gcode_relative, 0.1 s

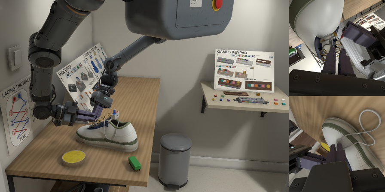R 445 22 84, -27 63 -73, -20 -77 -60, 5. L 406 59 117, -42 -86 -29, 58 -50 64, 12. Base. Camera -542 642 648, 68 -64 -36, -68 -73 3

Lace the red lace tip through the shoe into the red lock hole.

T1 G91 G1 X-0.9 Y0.0 Z0.9 A0.0 B0.0 C0.0 S2.4
T2 G91 G1 X-1.6 Y-1.4 Z0.3
